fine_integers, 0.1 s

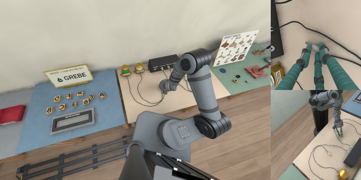R 501 41 23, 50 4 -87, -35 -90 -25, 25. Base. Camera 1 184 796, 45 11 -89, 24 -97 0
50085,4079,2333,-28284,6234,-7385,2540,0,0,0

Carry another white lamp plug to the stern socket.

50182,4102,2134,-28306,6177,-7377,0,-1,0,1
